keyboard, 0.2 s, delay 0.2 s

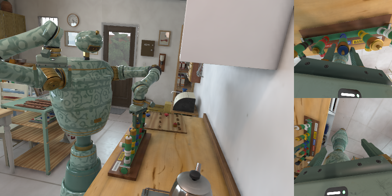R -382 177 759, 0 100 0, -90 0 -43, 110. L -23 428 998, 0 100 1, -53 1 -85, 45. Base. Camera 619, 2 26 97, 100 -8 0

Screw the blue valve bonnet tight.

L> q21
